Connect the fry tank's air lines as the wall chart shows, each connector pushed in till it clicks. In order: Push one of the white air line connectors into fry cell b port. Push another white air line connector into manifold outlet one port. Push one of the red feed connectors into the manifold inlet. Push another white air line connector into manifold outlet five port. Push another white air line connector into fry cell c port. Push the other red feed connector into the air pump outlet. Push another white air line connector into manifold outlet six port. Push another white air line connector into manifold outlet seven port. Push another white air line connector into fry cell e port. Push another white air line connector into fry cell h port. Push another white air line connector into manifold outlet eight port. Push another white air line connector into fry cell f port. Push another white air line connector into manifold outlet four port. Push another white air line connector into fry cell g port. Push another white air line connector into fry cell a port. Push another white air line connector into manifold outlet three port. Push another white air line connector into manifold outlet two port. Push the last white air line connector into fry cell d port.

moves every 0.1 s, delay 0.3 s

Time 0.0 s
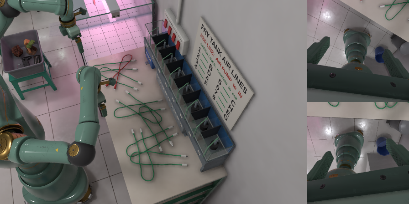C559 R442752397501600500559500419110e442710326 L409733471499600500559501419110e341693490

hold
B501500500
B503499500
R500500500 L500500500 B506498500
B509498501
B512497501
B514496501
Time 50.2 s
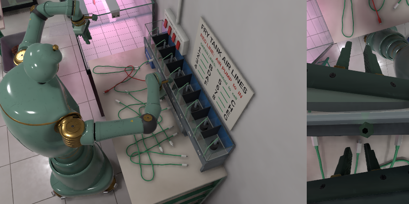C559 R517826459526595516551500414026e496761380 L414764508517599497485499401026e346741538

R497517500503515491500
R498517500502508494500
R499515499501503497500
R500509499
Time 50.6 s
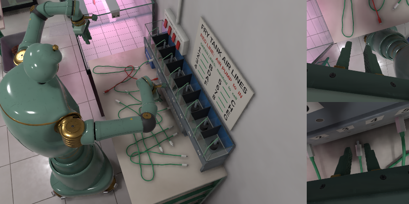C559 R516833459547588513527500404026e495763383 L414764508517599497485500401026e346741538

R500502499500500500474
hold
hold
hold
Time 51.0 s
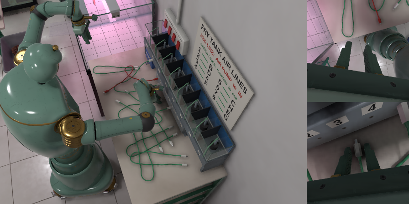C559 R516838459551585511521500402025e493767385 L414763507517598497485500401026e346741538

hold
hold
R499487500
R499473500
R499463500
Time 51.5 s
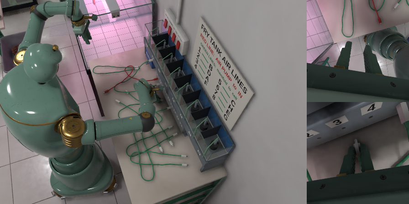C559 R516838458551585511522500402012e493767385 L414764508517598497485500401026e346741538

R499459501
R495458507500499500500
R488460516499498501500e498475512
R476468529499496501500e492479527
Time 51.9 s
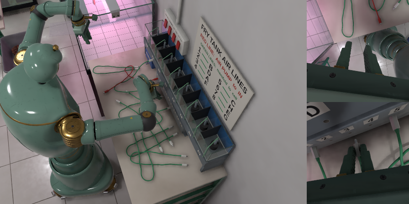C559 R516828459551585512522500402012e495761383 L414764508517599497485499401026e346741538

R466477540500495501500
R462483544500494501500
R466487543500494502500
R485498535500496501500
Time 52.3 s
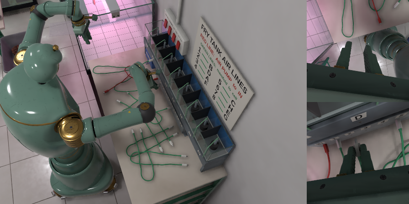C559 R508810468549586514526500404012e494752389 L414764508517599497485500401026e346741538

R504508525500498501500
R515513516
R518513509501499500500
R512508503
